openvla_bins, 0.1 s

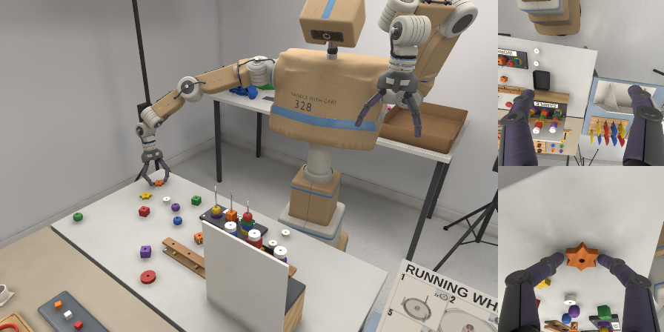R -406 67 1524, 16 96 25, 83 -27 49, 46, tips 0 -32 146, 0 31 146. L 363 -103 893, -3 88 47, 90 23 -38, 126, tips 0 75 146, 0 -74 147. Base. Camera 1630, 1 -87 -49

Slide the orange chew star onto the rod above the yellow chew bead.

128 128 128 128 128 128 85 128 131 128 128 125 128 128 128 128 128 128 128 255 128 128 128 128 128 128 128 128 128
